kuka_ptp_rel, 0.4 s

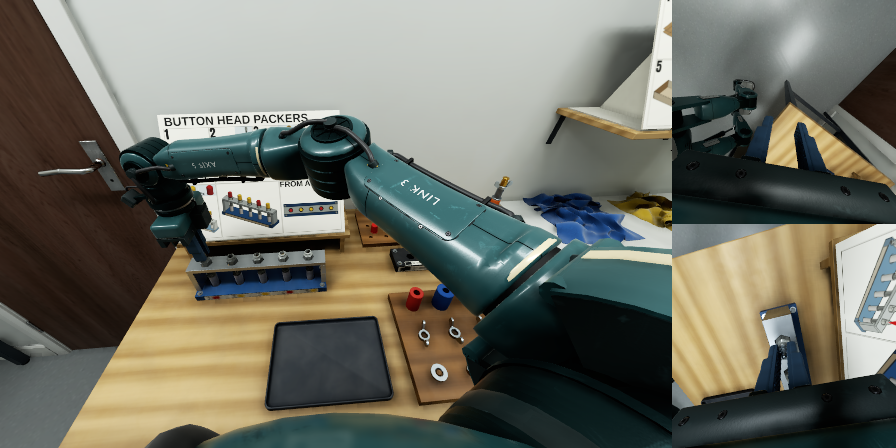R joints 97 -3 -106 50 -75 83 167, 564 19 119, 1 -3 -100, 90 -44 2, 10. L joints 143 77 -123 125 -71 99 -44, 329 330 238, 1 1 -100, 100 0 0, 29. Torso joints 374. Base. Head -30 39. Camera 103 -43 493, 67 -39 -63, -51 -86 0

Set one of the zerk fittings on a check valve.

R: PTP_REL {A1 0.00, A2 0.03, A3 0.02, A4 0.03, A5 0.02, A6 0.01, A7 0.12}
R: GRIP(25.5)
